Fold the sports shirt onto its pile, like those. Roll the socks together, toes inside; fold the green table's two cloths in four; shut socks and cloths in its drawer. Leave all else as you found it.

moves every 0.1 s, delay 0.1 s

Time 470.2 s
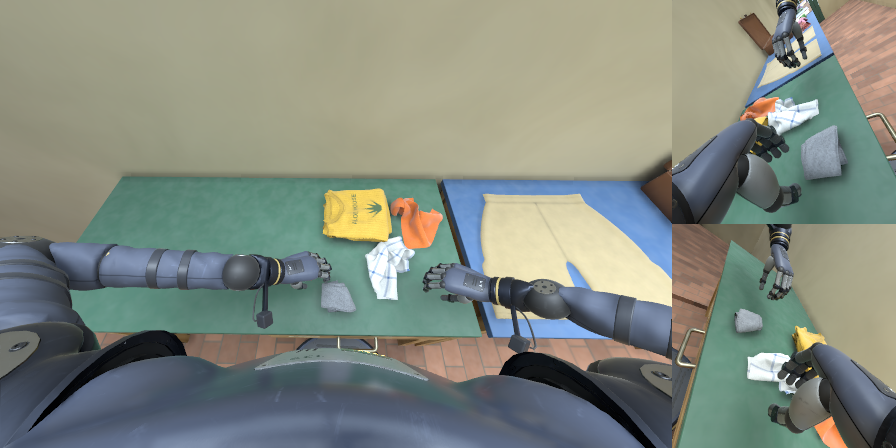C558 R568650291482598510415479548035t515522625i521571625m504571625r487573622l472574609e640554236 L484651298517598508408519465045t515483624i521423625m504423626r487423622l472421609e379579279 E503558

L480497503502496496500
hold
hold
hold
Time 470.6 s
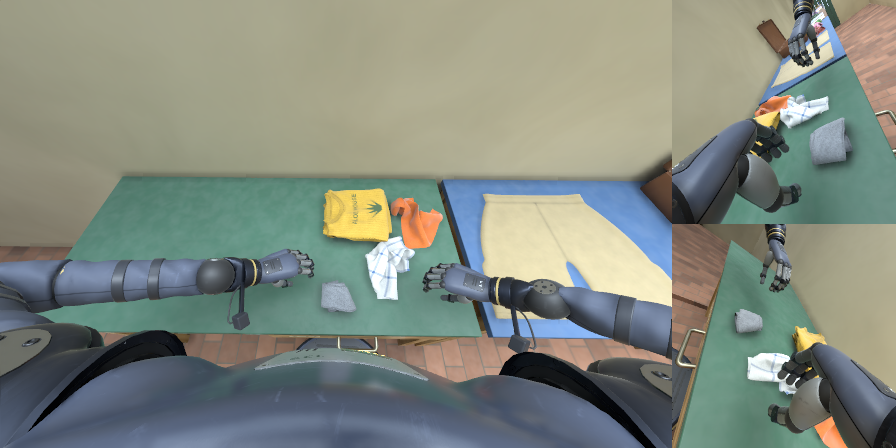C558 R568650291482598510415479548035t515522625i521571625m504571625r487573622l472574609e640554236 L476649300523597511412526461045t515483624i521423625m504423626r487423622l472421609e373574270 E503558

hold
hold
R497505506499502499500t500501500r500499500
R495510513499505498500
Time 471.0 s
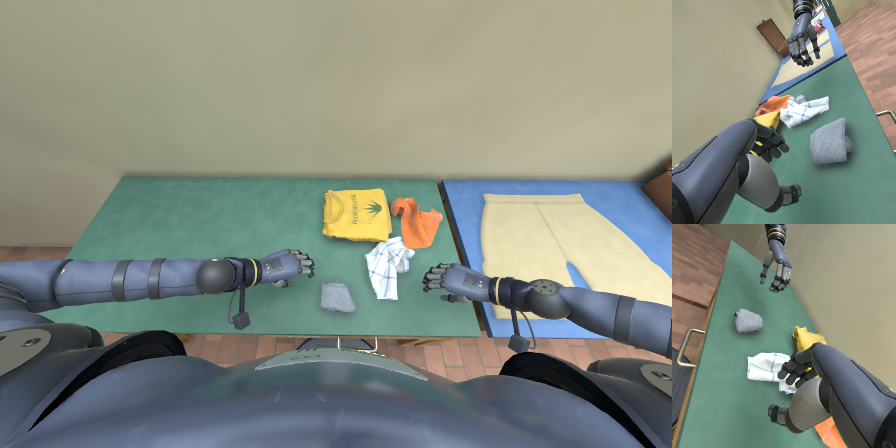C558 R568650291482598510415479548035t515522625i521571625m504571625r487573622l472574609e640554236 L476649300523597511412525461045t515483624i521423625m504423626r487423622l472421609e372575269 E503558

R494512517498506497500t500502500i500499500m500499500r500498500l500499500
R494510515498505497500e499506523
R495507512499503498500e498501522 Le501500500
R496505510499503499500i500499500e499505514
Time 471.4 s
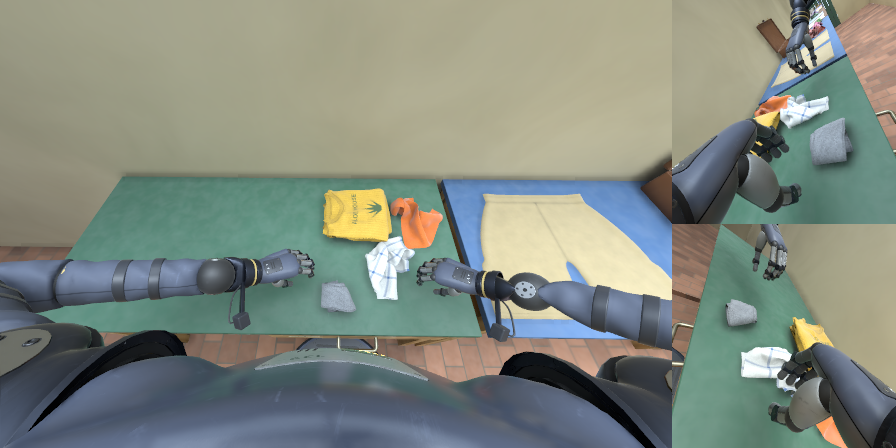C558 R566655296486599509417483554033t515523625i521571625m504571625r487571622l472573609e639559243 L476650300523597511412525461045t515483624i521423625m504423626r487423622l472421609e372575269 E503558

R497506509499503499500e498511506
R497507509499504498500e498513502
R495509513499505497500t500501500i500499500m500499500r500499500l500499500 L500499500
R492513521498507497500
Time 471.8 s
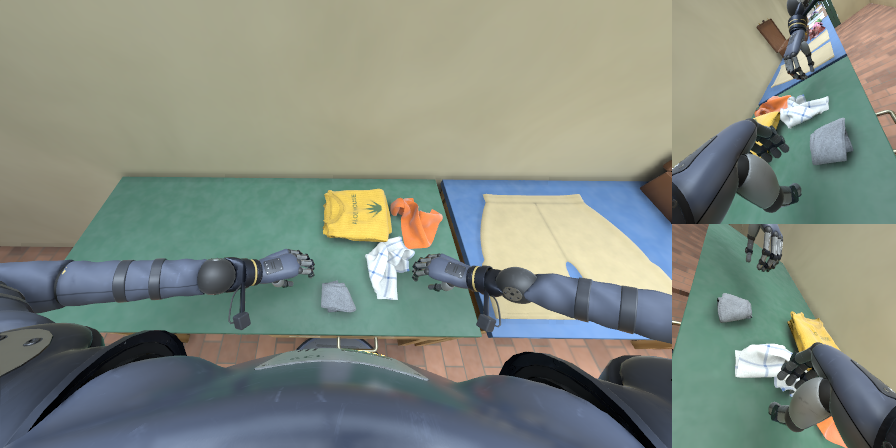C558 R564657301487599508419485557032t515524625i521570625m504570625r487571622l472573609e638562247 L476650300523597511412525461045t515483624i521423625m504423626r487423622l472421609e373575269 E503558

R491516526498508496500t501504500i500498500r500498500l500498500
R491517528498508496500t501508498i500496499m500498499
R492516522498507497500t500501500i500499500m500499500
R495513513t500498500
